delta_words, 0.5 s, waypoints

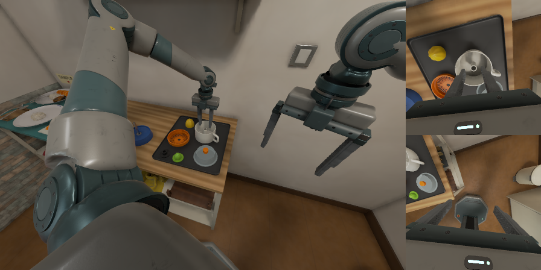R 233 290 225, 0 100 0, 75 0 -66, 128. L 13 480 590, 0 100 -1, 93 0 -36, 48. Base. Camera 581, 0 69 72, 100 0 0

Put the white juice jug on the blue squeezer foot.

R right 0 L right 1 down 73 near 1 B500500500
